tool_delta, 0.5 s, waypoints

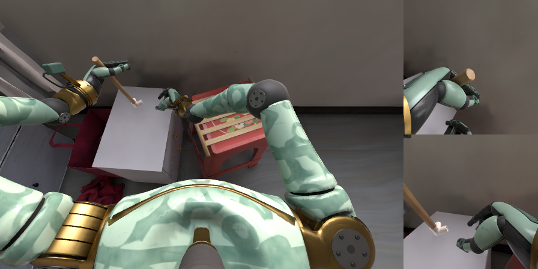R -155 493 346, -78 62 6, 8 0 100, 19, tips 13 17 104, 13 61 105, 5 36 62. L -207 324 348, 86 8 50, 50 -34 -80, 0, tips 12 -34 105, 18 -39 105, 4 -41 105. Head 0 66. Camera 964, 0 92 40, 100 0 0

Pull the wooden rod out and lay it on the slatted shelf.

R500500500500500500501t500500500i500500500m501500500 L501506499504502498500t502492498i499505498m500501499
